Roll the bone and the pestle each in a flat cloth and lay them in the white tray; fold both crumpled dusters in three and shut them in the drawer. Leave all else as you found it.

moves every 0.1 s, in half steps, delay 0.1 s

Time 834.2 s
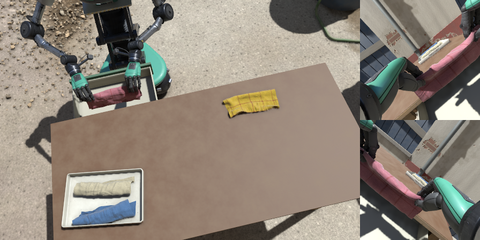C565 R362819433526582450537443426000t515537626i521553626m504552627r487548622l472549610e274797528 L413818443496582444506557582001t516462625i522446627m504447626r487452622l472451609e452814565

R488520530513500507500 L486518530513500499500
R489526524511500506500 L489526524513500499500e505500507
R490536520511500506500 L490536520513500499500
R490540516509498504500 L491540514511500498500
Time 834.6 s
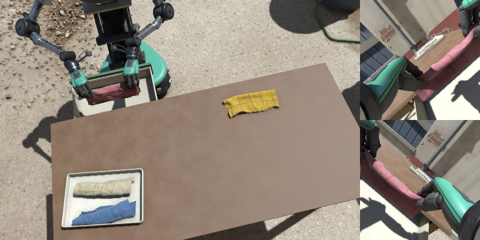C565 R359822439522587457539452422000t515537626i521553626m504552627r487548622l472549610e270794529 L410821449496587451507549587001t516462625i522446627m504447626r487452622l472451609e452815567

R491544513509500504500 L491544513510500500500
R494544511507500504500 L492544511510500500500
R496544509507500506500 L494544511510500500500
R496544509507500506500 L496544509508500500500
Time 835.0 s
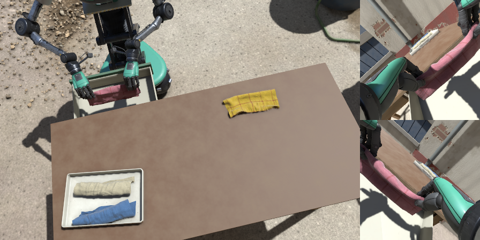C565 R357831442520591463541458419000t515537626i521553626m504552627r487548622l472549610e269795531 L409830452497591458507542590001t516462625i522446627m504447626r487452622l472451609e451816568

R496544507507500504500 L498542508508500500500
R499542506507500504500 L498542508509500498500
R499538504507500504500 L499538506
R499532504505500503500 L499532504504500499500
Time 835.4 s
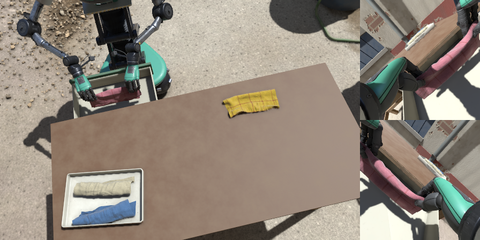C565 R357840444517593467542463417000t515537626i521553626m504552627r487548622l472549610e271796532 L408839454497593464507537593001t516462625i522446627m504447626r487452622l472451609e450817569

R499522504504500503500 L500522502504500501500
R500512502 L500514502
R498506502502500500500 L500506502502500500500
L500502502
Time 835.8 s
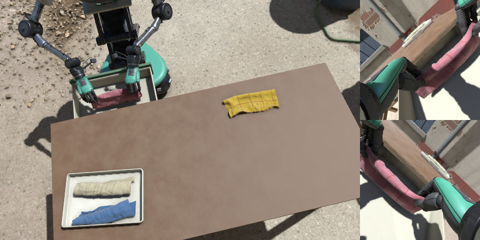C565 R357845445516594470543466416000t515537626i521553626m504552627r487548622l472549610e272798532 L408844455497594466507534594001t516462625i522446627m504447626r487452622l472451609e449817570

hold
R500498500
hold
hold
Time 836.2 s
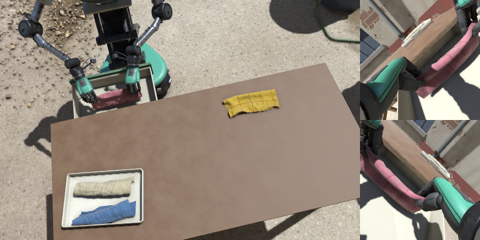C565 R356846445516594471543467416000t515537626i521553626m504552627r487548622l472549610e272798532 L408845455497594466507534594001t516462625i522446627m504447626r487452622l472451609e449817570

hold
R500502502 L502502502502500498500
R499504504504500503500 L501504504504500499500
R498510510507500504500 L498510510508500500500
R497514514511500506500 L497516514511500498500
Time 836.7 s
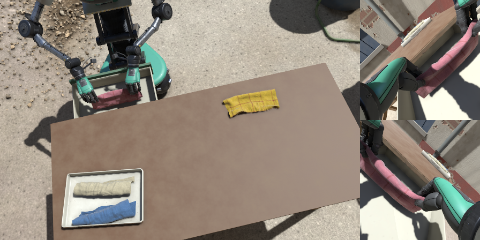C565 R356846445515595472543468416000t515537626i521553626m504552627r487548622l472549610e272798532 L408845456498595468507532595001t516462625i522446627m504447626r487452622l472451609e449817570

R496520518513500507500 L496520518515500499500
R496522520515500507500 L496520520516500499500
R496522522515500507500 L496522522517500497500
R496522522516500510500 L496522522517500497500
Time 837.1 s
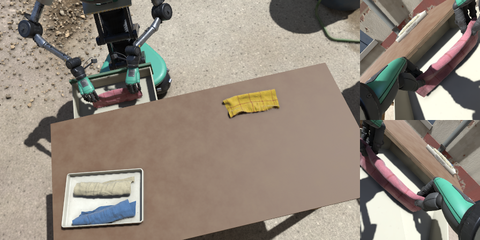C565 R356850449511598481544478413000t515537626i521553626m504552627r487548622l472549610e272797531 L407849460498598478507522597001t516462625i522446627m504447626r487452622l472451609e449817569

R497522524516498510500 L496522522519500498500
R497522524516500510500 L496520522519500498500
R495522524516500510500 L495520524519500498500
R495522524516500510500e504494489 L495522524518500500500
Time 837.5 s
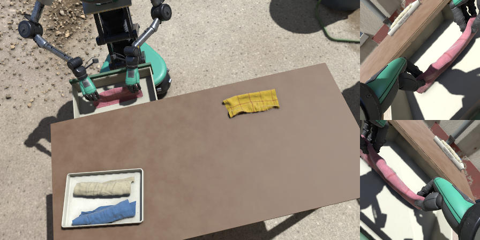C565 R355855454505600492545491411000t515537626i521553626m504551627r487548622l472549610e273797529 L406854464500600490508510599001t516462625i522446627m504447626r487452622l472451609e448817568

R496520522517500508500 L495522524519500498500
R496520522517500508500 L495522524521500498500
R495522524518500510500 L495520524521502498500
R495520524518500510500 L495520524521500498500
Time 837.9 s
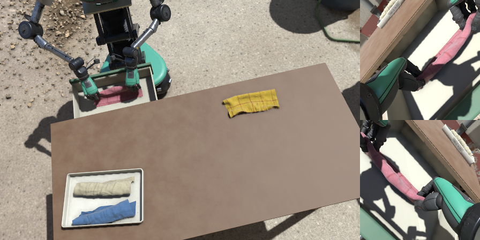C565 R354860460499600504545504411000t515537626i521553626m504551627r487548622l472549610e274796528 L405859470500600504508496600001t516462625i522446627m504447626r487452622l472451609e447817567

R498518520516500510500 L496520520517500497500e500496490
R496516518513498507500 L496516518515500499500
R497512514509498504500 L500512512511500498500
R498508508507500504500 L498508510508500500500
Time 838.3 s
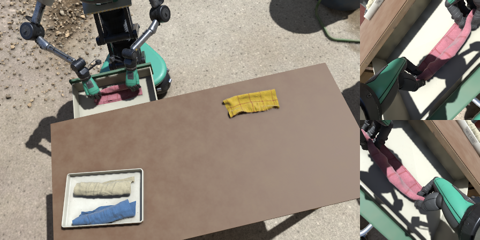C565 R353863464493599514546516412000t515537626i521553626m504551627r487548622l472549610e276797526 L404862474501599515508485598001t516463625i522446627m504447626r487452622l472451609e447817565

R499502504
hold
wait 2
Rt501515495i499492497m500496498r500502501l499502500 Lt501486495i498509497m500503498r500498500l500498500
Rt500501498i500505500m500508499r500508500l498510501 Lt500499498i499496500m500492499r500490501l498490501
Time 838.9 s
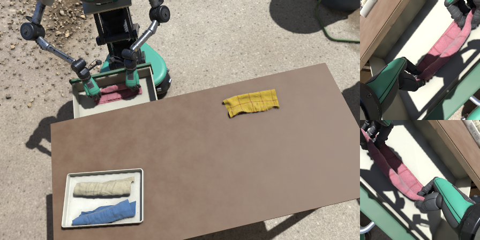C565 R353864465492598517545518413000t515537626i521553626m504551627r487548622l472549610e276797526 L404863475501598518508482598001t516463625i522446627m504447626r487452622l472451609e446817565

Rt500485499i500517500m500519500r498527502l499522501 L500498500t499515500i499483500m500479501r499480501l498477501
R500498500502500502500t500479499i500521499m500521500r499529501l500523500 L500498500502500500500t499521500i500480500m500483500r500479500l500475500
R502496502m500513499r501519499 L498496500t500519500i500484499m500489499r501486499
R504496503502500500500t500491500i500510499m500508499l501508499 L498496500502500498500t500509499i500491498m500493498r501492499l502491499
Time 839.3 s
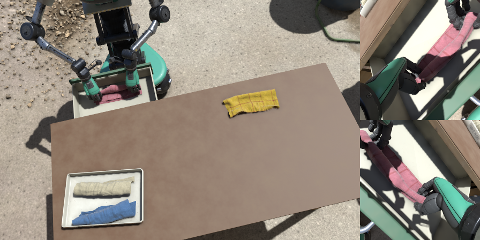C565 R352864465492598517545519413026t515526625i521567626m504568626r486571624l471569611e276797526 L404863475501598518508482598027t515474625i521433627m504430627r486434623l470430610e446816565

R502496500i500504500l502506499 L498496502502500498500i500496499m500495499r501493499
R502496498502500500500m500503500l501504499 L500496500
R500496500 L500496500502500500500
R500496500 L500494500
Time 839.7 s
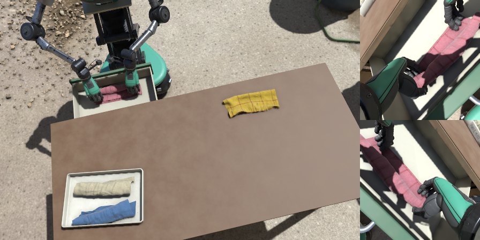C565 R353863465491598518545520413044t515517625i521576626m504576625r488577622l472578609e277797525 L404862475502598520507480598044t515483624i521424625m504424625r488424622l472421610e446816564

R500496500
R500494500502500500500 L500496500
L500496498502500500500
hold
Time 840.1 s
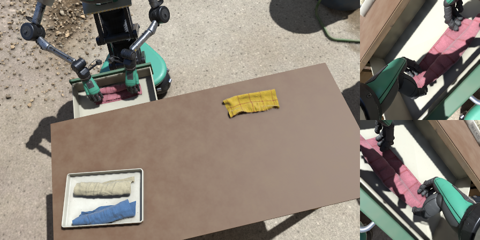C565 R353862465491598519545521413044t515517625i521576626m504576625r488577622l472579609e277796525 L404862475502598520507480598044t515483624i521424625m504424625r488423622l472421609e446816563

R500498500
hold
L500498502
hold
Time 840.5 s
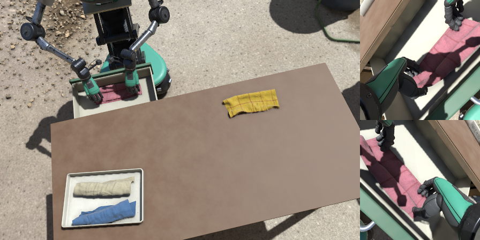C565 R353862465491598519545521413044t515517625i521576626m504576625r488577622l472579609e277796525 L404861475502598521507479597044t515483624i521424625m504424625r488423622l472421609e446816563

hold
L500500500
hold
hold
hold
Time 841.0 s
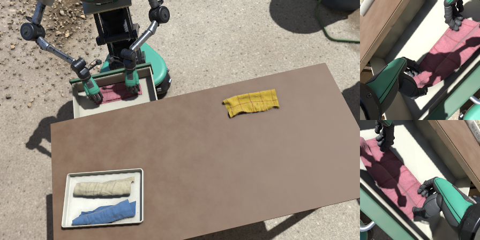C565 R353862465491598519545521413044t515517625i521576626m504576625r488577622l472579609e277796525 L404861475502598521507479597044t515483624i521424625m504424625r488423622l472421609e446816563

hold
R500498500 L500498500
R500494500 L500494500
R500490500 L500490500
R500484500 L500484502
R500480502 L500480502
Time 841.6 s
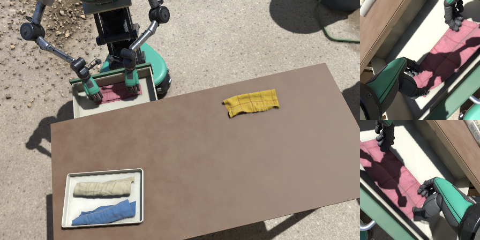C565 R353861465491598519545521413044t515517625i521576626m504576625r488577622l472579609e277796525 L404860475502598521507479597044t515483624i521424625m504424625r488423622l472421609e446816563

R500476502 L500474502
R500470502498500500500 L500470500498500500500
R500464498496500499500 L502464498496500501500
R499458496495500497500 L503458496494500501500
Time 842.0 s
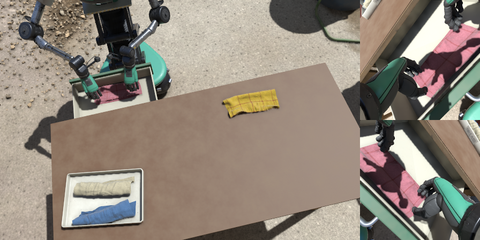C565 R353856465491598518545520413044t515517625i521576626m504576625r488577622l472579609e276795525 L403855475502598520508480598044t515483624i521424625m504424625r488423622l472421609e446815562

R499454496493500496500 L503454496492500500500
R499450496491500496500 L503450495490500500500
R499448494491500496500 L504448493490500500500
R500446490489500494500 L502446490487500501500
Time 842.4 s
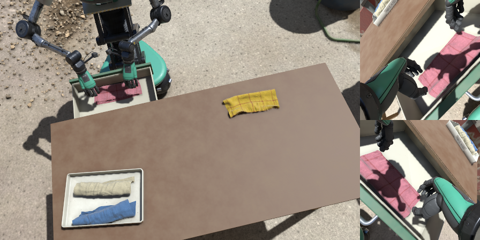C565 R353846464494599513545514412044t515517625i521576626m504576625r488577622l472579609e273792525 L404845474501599514508486599044t515483624i521424625m504424625r488423622l472421609e448815562

R503444486487500493500 L502444488485500501500
R501442484485500493500 L505440485484500501500
R502436480484500490500e484478497 L506438481481500502500
R502436480484500490500e484478499 L506438481481500502500
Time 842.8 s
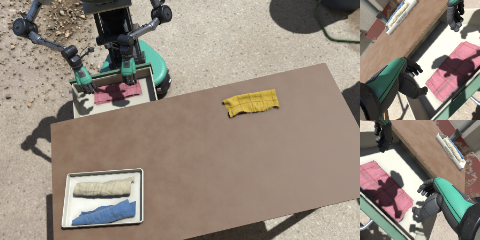C565 R353835460499600503546504411044t515517625i521576626m504576625r488577622l472579609e270789525 L405834471501600503508496600044t515483624i521424625m504424625r488423622l472421609e449814561

R502438480484500490500e488482500 L506438481481500502500
R502444482485500493500 L506442481484500501500
R501452484487500493500 L503454484485500501500
R502466488491500496500 L502466488489500502500
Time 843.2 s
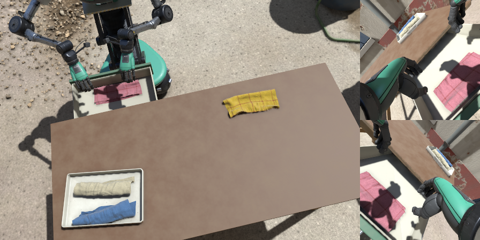C565 R354823456504600492545491411044t515517625i521576626m504576625r488577622l472579609e267786525 L406822466500600491508509599044t515483624i521424625m504424625r488423622l472421609e451812560

R502480492495500497500 L502478492494500501500
R501492496 L501490496496500499500
hold
hold
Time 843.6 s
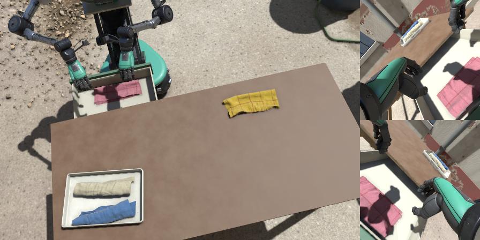C565 R354819454506599489545487412044t515517625i521576626m504576625r488577622l472579609e267785525 L406818465499599486508514599044t515483624i521424625m504424625r488423622l472421609e451812559

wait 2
B500504500
B501510500
B503518500
B504525500
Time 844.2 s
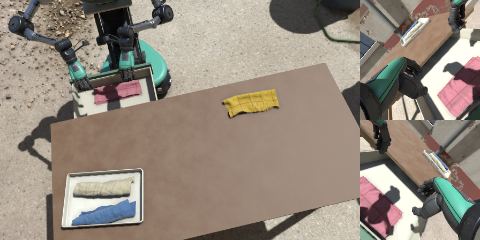C565 R355819455507599489545487412044t515517625i521576626m504576625r488577622l472579609e269785525 L407818465500599486508514599044t515483624i521424625m504424625r488423622l472421609e453812559

B505532500
B506539500
B507545500
B507552500
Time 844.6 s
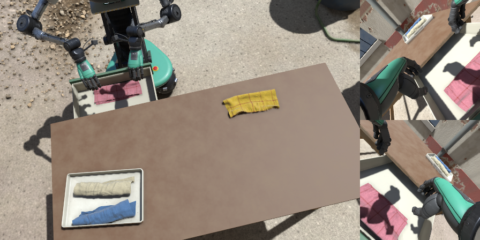C565 R368819455507599489545487412044t515517625i521576626m504576625r488577622l472579609e281785525 L420818465500599486508514599044t515483624i521424625m504424625r488423622l472421609e465812559

R504498501 B508557500
B509562500
B510566500
B510570500
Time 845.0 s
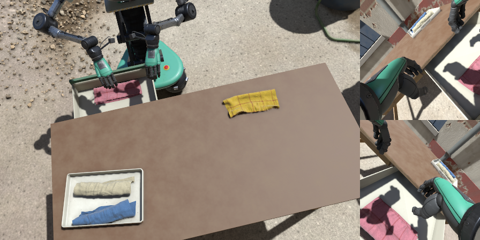C565 R390819457507599489545487412044t515517625i521576626m504576625r488577622l472579609e303785527 L442818467499599486508514599044t515483624i521424625m504424625r488423622l472421609e487812561

B511573499
B511575499
B511576500
B511577500
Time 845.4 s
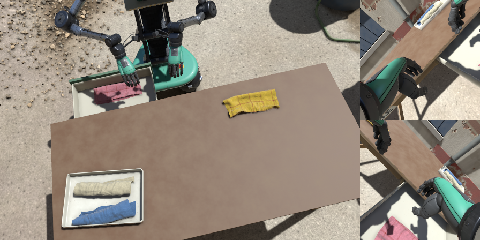C565 R420819458506599489545487412044t515517625i521576626m504576625r488577622l472579609e333785529 L471818469499599486508514599044t515483624i521424625m504424625r488423622l472421609e517812562

B511577500
B511577500
B511575500
B511573500
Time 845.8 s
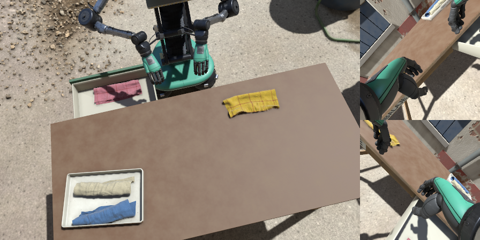C565 R451819460506599489545487412044t515517625i521576626m504576625r488577622l472579609e364785531 L503818470499599486508514599044t515483624i521424625m504424625r488423622l472421609e548812564

B510570500
B509566500
B509562500
B509557500
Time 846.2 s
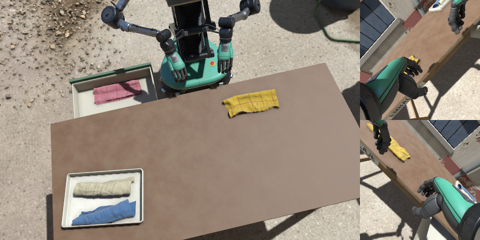C565 R480819462506599489545487412044t515517625i521576626m504576625r488577622l472579609e393785532 L532818472499599486508514599044t515483624i521424625m504424625r488423622l472421609e577812566

B508551500
B506545500
B505539500
B505532500
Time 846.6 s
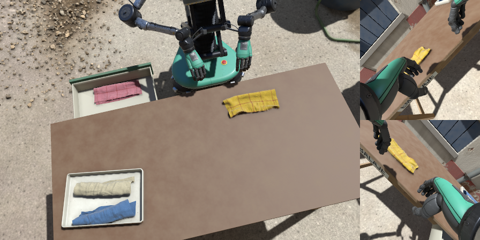C565 R502819463506599489545487412044t515517625i521576626m504576625r488577622l472579609e414785533 L554818473499599487508514599044t515483624i521424625m504424625r488423622l472421609e598812567

B504525500
B503517500
B501510500
hold
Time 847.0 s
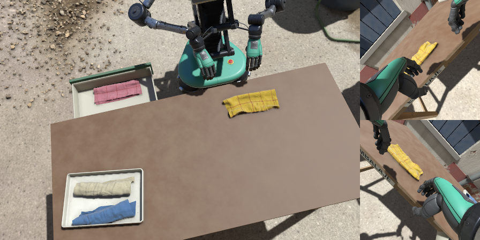C565 R513819464506599489545487412044t515517625i521576626m504576625r488577622l472579609e425785534 L565818474499599486508514599044t515483624i521424625m504424625r488423622l472421609e609812568

hold
hold
hold
hold
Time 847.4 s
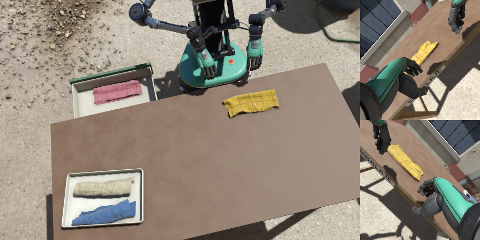C565 R513819464506599489545487412044t515517625i521576626m504576625r488577622l472579609e426785534 L565818474499599486508514599044t515483624i521424625m504424625r488423622l472421609e610812568

hold
hold
hold
R505500495t500496500i500504500m500505500r500504500l500504500 L505500495t500505500i500495500m500495500r500495500l500495500
R511500488502500500500t500492500i500508500m500508500r500508500l500507500 L511500488502500500500t500508500i500492500m500492500r500492500l500492500
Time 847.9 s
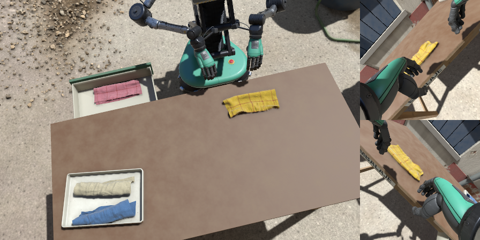C565 R513819464506599489545487412044t515517625i521576626m504576625r488577622l472579609e426785534 L565818474499599486508514599044t515483624i521424625m504424625r488423622l472421609e610812568

R521500476504500503500 L523502476504500499500
R532502464505500503500l500504500 L532502466506500499500
R542502454507498504500 L542504455508500500500
R548502446507498506500 L547504448510498500500
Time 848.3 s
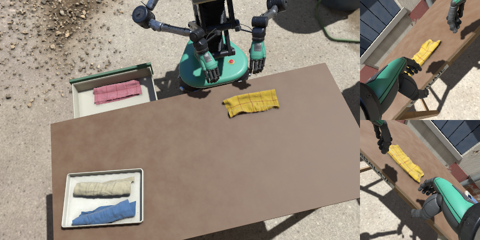C565 R517819459505599491545490411059t515510625i521584626m504584625r488584622l472586609e432787530 L569819470500599489508511599059t515490624i521416625m504416625r488415622l472413609e611810565

R549502443507498506500 L552504445510498500500
R549502443507500506500 L550504445510500500500
R546504444507500504500 L547506448508500500500
R543506448507500504500 L543508450511500498500
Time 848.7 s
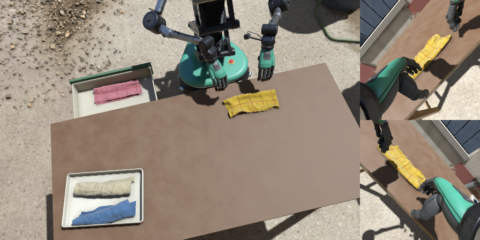C565 R526820448502600497547497412060t515509625i521584626m504584625r488585622l472587609e446787521 L579820459500600497507503600059t515491624i521416625m504416625r488415622l472413609e611804558

R537510448509500506500 L536512452511500498500
R532512452509500506500 L530514455511500498500
R524516460507500506500 L522518462508498500500
R519518469505500503500 L518520471506498499500
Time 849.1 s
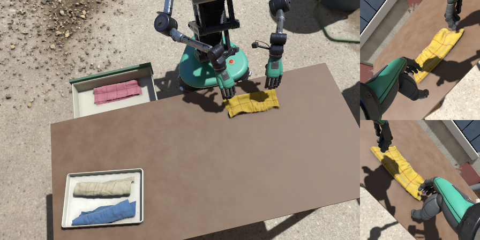C565 R534822438498600505547505412060t515509625i521584626m504584625r488585622l472587609e462784514 L587822450500600505508495600060t515491624i521416625m504416625r488415622l472413609e609798550

R513520478504500503500 L512520482504500499500
R507522487 L506520489
R503522495 L503518496
R500522500 L500518500
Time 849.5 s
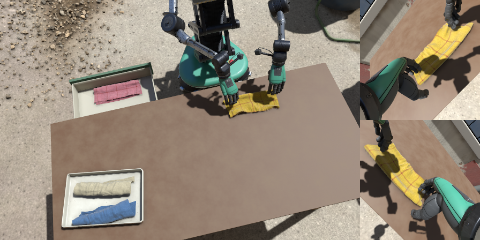C565 R537827433496600508547509412060t515509625i521584626m504584625r488585622l472587609e470783512 L589826446500600509507491599060t515491624i521416625m504416625r488415622l472413609e607795546

R500518500 L500516502
R500516500 L500514500
R500512500 L500510500
R500508502 L500508500
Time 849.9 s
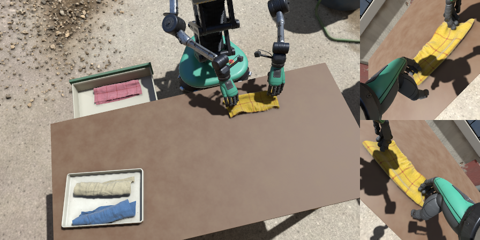C565 R537831433496600508547509412060t515509625i521584626m504584625r488585622l472587609e470784513 L589830445501600509507491599060t515491624i521416625m504416625r488415622l472413609e607795547

hold
hold
hold
R500500500
R500502500 L500500500
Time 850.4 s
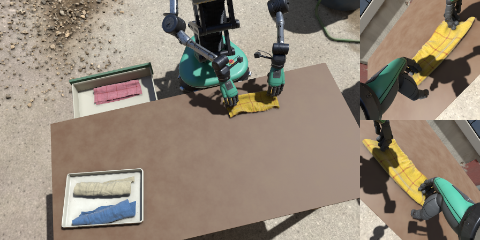C565 R537832433496600508547509412060t515509625i521584626m504584625r488585622l472587609e470784513 L590831445501600508507492599060t515491624i521416625m504416625r488415622l472413609e606796547

R500504500 L500502500
R500506500 L500506500
R500506500 L500506502
R500506500 L500506502
